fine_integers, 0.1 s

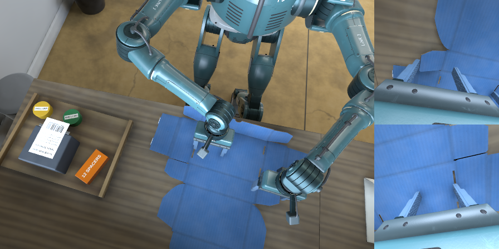R 518 -58 16, 17 -1 -99, -7 -100 0, 79. L 622 136 46, 7 -6 -100, -10 -99 5, 81. Base. Camera 758 -103 828, -35 -5 -93, -19 98 2
51828,-5824,1611,31224,-1115,2604,7898,62237,13602,4619,30794,-1489,1110,8075,0,0,0

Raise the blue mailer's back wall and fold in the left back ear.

51636,-6106,26,31176,-918,2373,7949,62481,14681,2907,30677,-1499,1112,8005,-3,3,3
